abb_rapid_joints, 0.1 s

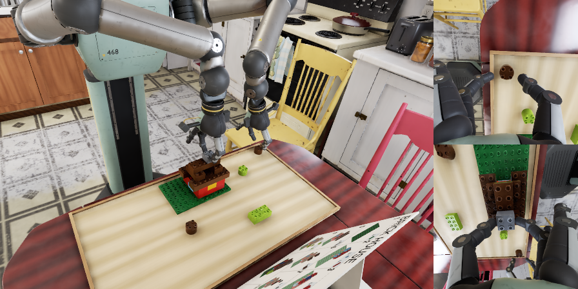R joints 110 -6 -113 81 -68 24 -3, 512 88 893, 0 0 -100, -100 -2 0, 33, tips 0 -26 145, 23 87 141, 0 24 146, -23 80 144. L joints 115 44 -135 116 -71 -1 -27, 462 339 819, 1 24 -97, 100 -3 0, 43, tips 0 31 145, 23 -101 131, 0 -29 147, -23 -103 129. Torso joints 659. Base. Camera 1050 -279 1411, -65 47 -60, 55 83 7
T_ROB_R: MoveAbsJ [110.5,-6.2,-113.0,81.1,-68.1,23.6,-3.1], vmax, fine, tool0;
T_ROB_R: g_MoveTo 33.0;
T_ROB_R: Set_thumb [0.0,-26.2,144.8];
T_ROB_R: Set_index [23.0,87.0,141.1];
T_ROB_R: Set_middle [0.0,24.5,145.7];
T_ROB_R: Set_ring [-23.0,80.2,144.5];
T_ROB_L: MoveAbsJ [115.3,44.2,-135.3,115.7,-70.7,-1.5,-26.5], vmax, fine, tool0;
T_ROB_L: g_MoveTo 42.9;
T_ROB_L: Set_thumb [0.0,31.4,144.9];
T_ROB_L: Set_index [23.0,-101.1,130.6];
T_ROB_L: Set_middle [0.0,-29.2,146.5];
T_ROB_L: Set_ring [-23.0,-102.5,128.9];
Set_torso [659.2];
Set_base [0.0,0.0,0.0];

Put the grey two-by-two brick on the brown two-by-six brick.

T_ROB_R: MoveAbsJ [111.7,-5.7,-112.5,81.1,-68.8,24.7,-3.8], vmax, fine, tool0;
T_ROB_R: g_MoveTo 44.7;
T_ROB_R: Set_thumb [0.0,-32.1,144.8];
T_ROB_R: Set_index [23.0,97.5,133.8];
T_ROB_R: Set_middle [0.0,30.1,146.7];
T_ROB_R: Set_ring [-23.0,97.8,133.6];
T_ROB_L: Set_thumb [0.0,31.3,145.0];
T_ROB_L: Set_index [23.0,-103.5,128.2];
T_ROB_L: Set_ring [-23.0,-101.7,129.5];
Set_base [0.0,0.1,0.0];
